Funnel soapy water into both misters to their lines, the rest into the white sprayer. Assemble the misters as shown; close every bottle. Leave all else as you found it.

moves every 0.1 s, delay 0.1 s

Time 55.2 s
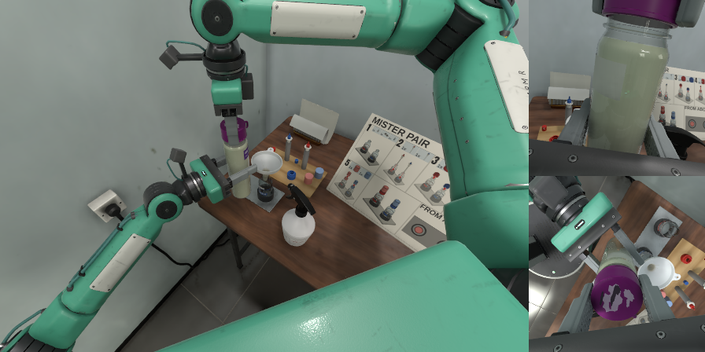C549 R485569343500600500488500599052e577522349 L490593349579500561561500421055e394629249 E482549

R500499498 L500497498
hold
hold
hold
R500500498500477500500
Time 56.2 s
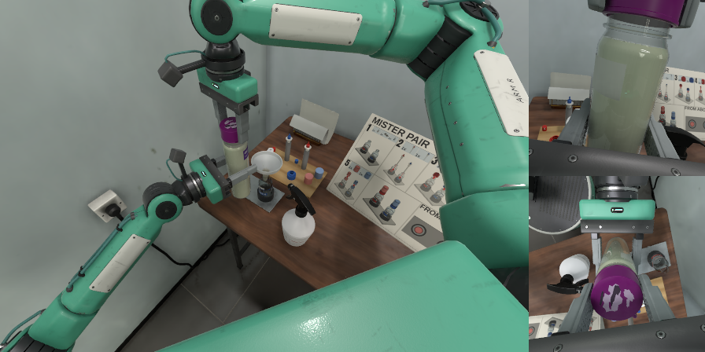C549 R485569343500600500420500560052e577526350 L490593348579500561561500421055e394629249 E482549

R500500498500444500500
R500499499500444501500
R500499499500444501500e498512503
R500499499500444501500
R500498498500445501500e498509502
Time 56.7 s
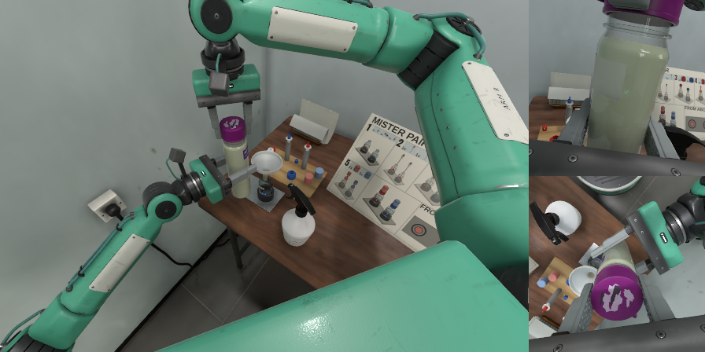C549 R485568343500600500407500464052e575532352 L490593348579500561561500421055e393629249 E482549

R500497498500445501500e500495499
R500495499500444501500e501491498
R500494498500449501500e500499500
R500495498500467501500
R500497499500487500500
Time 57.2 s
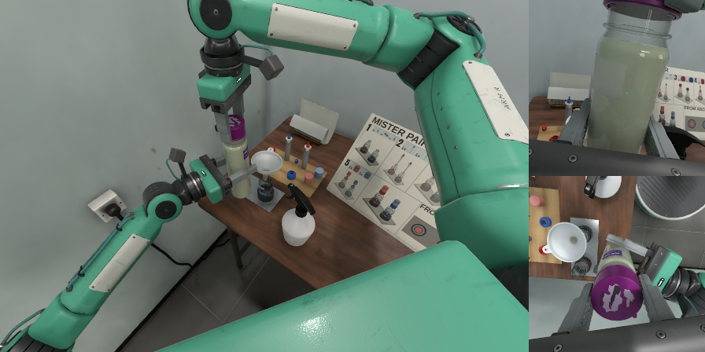C549 R485567342500600500474500404052e575531352 L490593348579500561561500421055e393629249 E482549

R500499499500497500500
hold
hold
R501491499
R501482499
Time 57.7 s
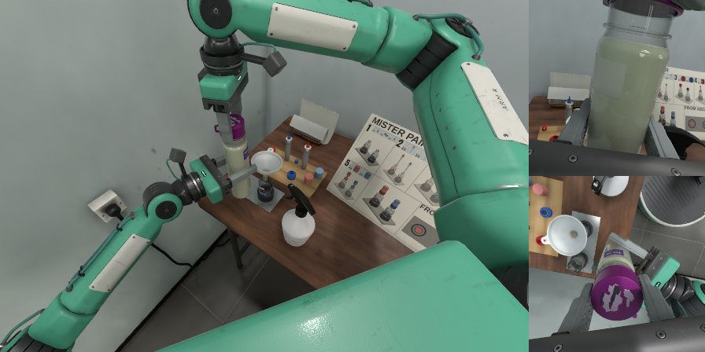C549 R485566342500600500479500402052e575532352 L490593348579500561561500421055e393629249 E482549

R501476499
R501475498
R504472498500502500500
R508474498500506500500e505484495
R519493498500515500500
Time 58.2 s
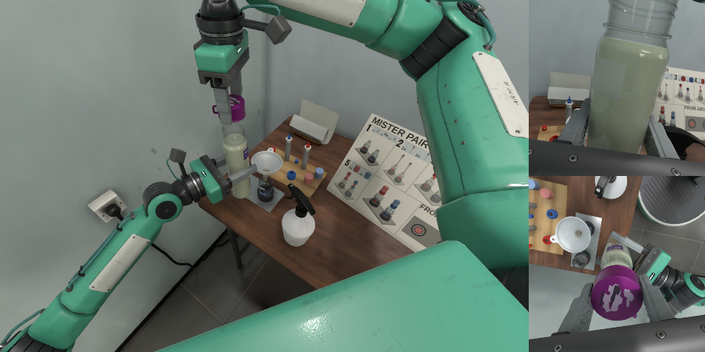C549 R486554342500600500477500403052e574527351 L490593348579500561561500421055e394629249 E482549

R530516497500524500500
R538532497500529500500
R540535497500530500500
R539536496500529499500
R538537496500529499500e541517487
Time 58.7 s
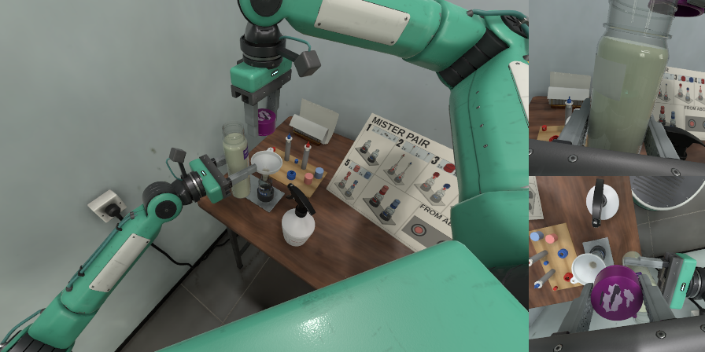C549 R503565342499600500437500423052e591530348 L490593348579500561561500421055e393629249 E482549

R538537496500529499500e542516484
R539536496500529500500
R539537496500529500500
R539537496500530500500
R538536496500529499500
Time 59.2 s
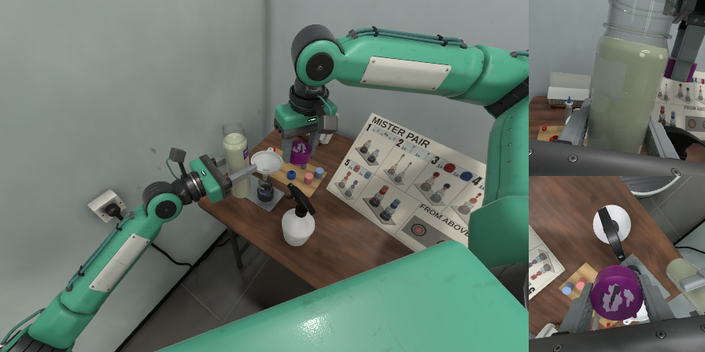C549 R523585341500600500406500466052e613539339 L490593349579500561561500421055e393629249 E482549

R538536496500529499500
R538537496500529499500
R538536497500529499500
R538537497500529500500
R539537496500529500500
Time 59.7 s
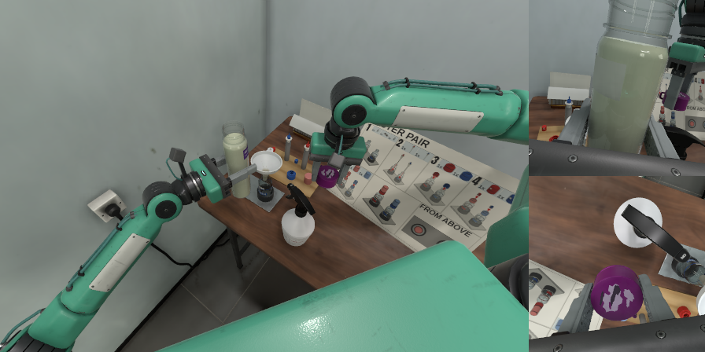C549 R543605340500600499402500519052e632549325 L490593349579500561561500421055e393629249 E482549

R539536496501529499500
R538536496501529499500
R536537496500529499500
R534539496500527500500
R525544497501519500500
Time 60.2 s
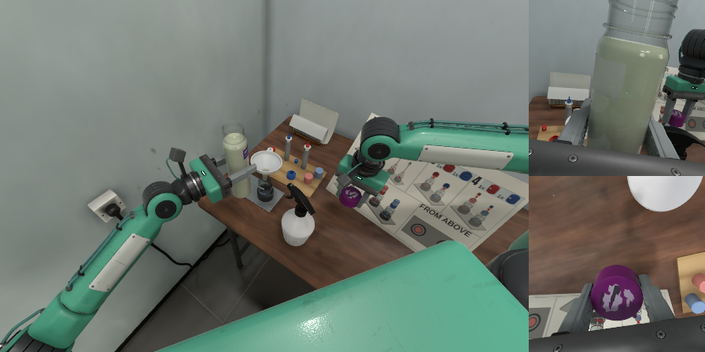C549 R563625340500600499425500566052e646553306 L490593349579500561561500421055e393629249 E482549

R513548498501508499500
R505550499500502499500e493507513
R501548499
R500541499
R499532497
